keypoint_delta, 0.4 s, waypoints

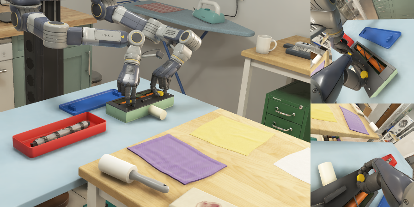R -41 702 1695, 0 100 0, -13 0 -99, 18, tips 15 30 124, 24 63 126, 6 64 125, -10 42 56, -22 42 51. L 70 701 1810, 0 100 0, 85 0 53, 19, tips 15 -30 124, 24 -64 125, 6 -63 125, -10 -43 56, -22 -42 51. Base. Camera 768, 3 38 92, 100 -7 0

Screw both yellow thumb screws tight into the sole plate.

R500500500492499506508499496t500497500i500503500m500503500r500500500l500500500 L501501501498499509500499490t500503500i500496500m500497500r500500500l500500500 B500500500
